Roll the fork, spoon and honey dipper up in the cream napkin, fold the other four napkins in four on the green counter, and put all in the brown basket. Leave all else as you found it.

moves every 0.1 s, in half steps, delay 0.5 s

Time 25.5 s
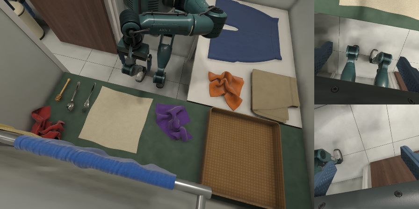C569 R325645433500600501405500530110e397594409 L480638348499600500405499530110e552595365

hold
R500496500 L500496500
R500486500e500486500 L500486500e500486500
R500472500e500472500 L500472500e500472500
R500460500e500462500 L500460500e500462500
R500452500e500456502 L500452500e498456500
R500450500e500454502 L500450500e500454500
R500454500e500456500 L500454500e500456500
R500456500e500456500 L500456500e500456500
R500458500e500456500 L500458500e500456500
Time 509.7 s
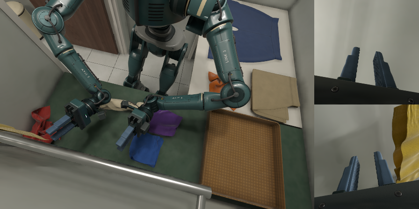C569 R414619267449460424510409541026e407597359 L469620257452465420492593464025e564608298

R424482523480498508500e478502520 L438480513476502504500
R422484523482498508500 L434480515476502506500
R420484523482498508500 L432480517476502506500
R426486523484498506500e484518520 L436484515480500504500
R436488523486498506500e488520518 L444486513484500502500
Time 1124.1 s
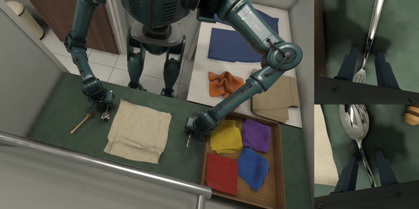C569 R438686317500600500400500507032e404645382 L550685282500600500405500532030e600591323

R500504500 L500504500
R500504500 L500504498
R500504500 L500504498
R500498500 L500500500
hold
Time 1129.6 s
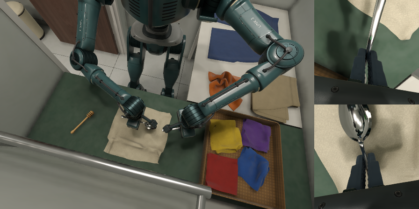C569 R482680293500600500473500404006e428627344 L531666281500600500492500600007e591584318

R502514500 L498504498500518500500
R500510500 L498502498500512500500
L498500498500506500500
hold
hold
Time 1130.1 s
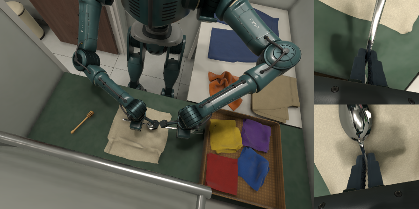C569 R483685292499600500478500403006e430628344 L530666281500600500517500599007e590584317

hold
R500500500
R500502500
R500504500
hold
R500502500
R500504500
R500504500
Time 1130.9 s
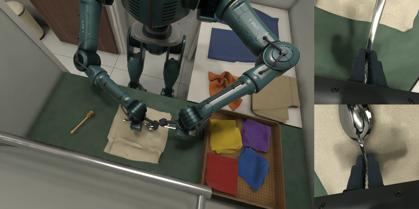C569 R483686292499600500478500403006e430628345 L529667280500600500523500597007e589585317

R502504500
hold
R500502500
R500502500
R500504500
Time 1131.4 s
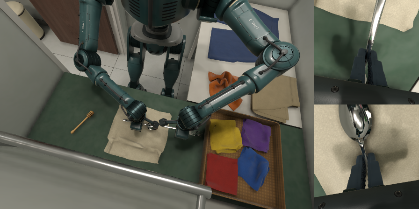C569 R483687292499600500478500403006e430629345 L529667280500600500523500597007e589585317

R500504500
R500500500
hold
hold
hold
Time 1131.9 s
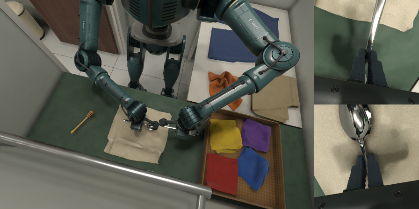C569 R483688292500600500478500403006e431629345 L529667280500600500523500597007e589585317

hold
hold
R500498500500500500516
R500496500
R498496500
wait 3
R500490500
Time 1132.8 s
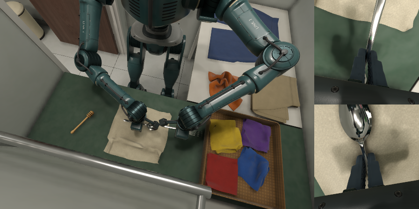C569 R483688292500600500478500403014e431629345 L529667280500600500523500597007e589585317

R500478500500500500504
R500468500 L498500502
R500462502 L496502502
R498464502500504498500 L494502502
R496472502500510500503 L494500502
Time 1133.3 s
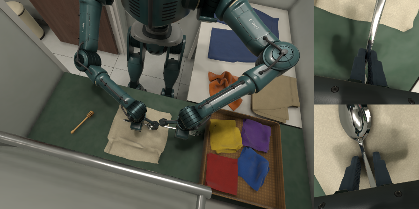C569 R483687292500600500478500403022e430629345 L529667280500600500523500597007e589585317

R492478500500518500500 L492500502
R488482500500526500500 L490502502
R482484502502530500500 L488502504
R476484504502530500500 L484500504498500500500
R472486504500530500500 L482500506
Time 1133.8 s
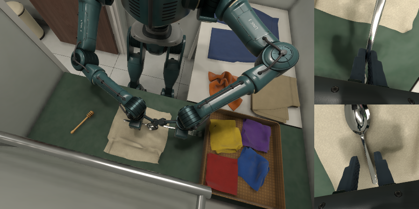C569 R483678293500600500474500403029e428626344 L528667281500600500523500597007e588585316

R468488504500530500503 L482502506
R464488504500530500500 L480502506
R460490504500528500500 L480500504
R458490504500530500500 L478500504
R458492504500530500500 L476502506
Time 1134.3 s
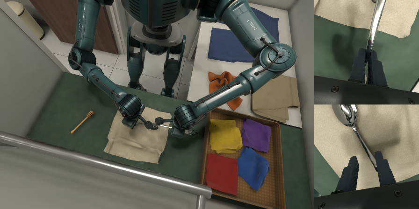C569 R477673293500600500450500414029e425627345 L524667282500600500523500597007e586585315

R456494504500530500500 L476502506
R456494504500530498500 L476502506
R458496504500530500500 L476500506
R458498504502528500500 L476500508
R458498502502530500500 L476502508e480498494
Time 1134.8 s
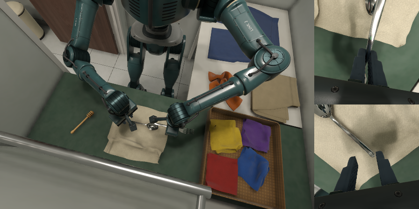C569 R466670294500600500427500431032e417628349 L519668283500600500523500597007e582586314

R460500500500530500503 L476504506e478498494
R460500500500528500500 L474502506e476500494
R456502498500530500500 L472502506
R452502496500530500500 L470502508
R450502496500530500500 L470502508
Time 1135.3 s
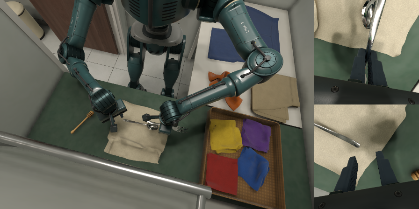C569 R455669295500600500411500455032e411630353 L512668285500600500523500597007e577587312

R450502496500530500500 L468502508
R448504496500530500500 L468502508
R448504496500530500500 L468504510
R448502494500530500500 L466504510
R450504496500530500500 L468504508
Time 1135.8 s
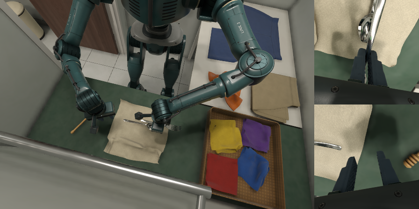C569 R442669295500600500402500481035e406630358 L504669287500600500523500597007e570587311

R450504496500530500500 L468504508
R452506496500530500500 L468506510e470502498
R454506498500530500500 L468506508e468498498
R456506500500530500500e484496510 L470506506e472504500
R460504500500528500500 L472508506
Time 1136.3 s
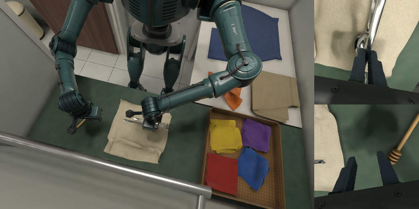C569 R428670293500600500401500510035e401629361 L495670289500600500523500597007e563589310

R464506502500528500500 L474510506
R468510504500530500500 L474510506
R474514506500526500500 L480512504
R478518506500522500500 L484518504
R484518504500518500500 L488520502
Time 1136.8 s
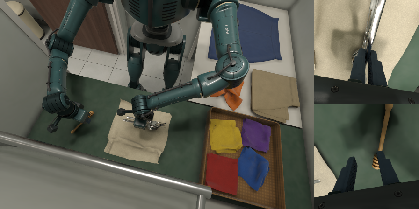C569 R416672293500600500407500537035e397629364 L487672292500600500523500597007e555590310

R490516502500512500500 L492516502
hold
R500502500
L500500500
hold
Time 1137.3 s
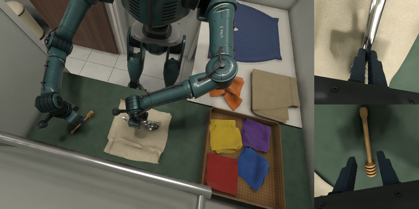C569 R409676294501600500418501558035e396630367 L482676293500600500523500597007e549594311

hold
R502506502500502500500 L500504500
R502512504 L500508500
R504520504500502500500 L498512498
R504524506500504502497 L498514498
R504524506 L498516498
R504520506500502500500 L500514498
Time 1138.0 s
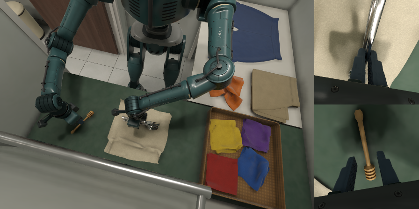C569 R409677294500600500420500559035e396631368 L481677293500600500523500597007e549595311

R502516504500502500500 L500510498
R502512502 L500506498
hold
hold
L500500500
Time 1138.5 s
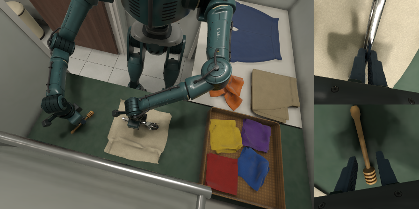C569 R410682296500600500421500561032e397633369 L481681293500600500523500597007e548597311

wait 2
L500500500
L500502500
L500504500
L500504500
hold
L500502500
L500504500
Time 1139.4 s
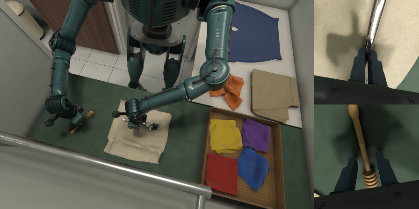C569 R410684296500600500422500562032e397634370 L481682292500600500523500597007e548598311

L500504500
L500504500
hold
L500500500
hold
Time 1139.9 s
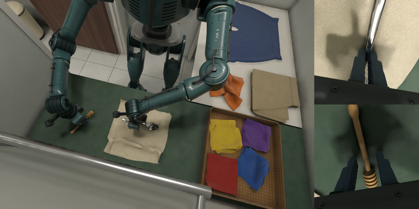C569 R410684296500600500422500562032e397634370 L481683292500600500523500597007e547599312

hold
hold
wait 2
R500502500
R500504500
R500508500
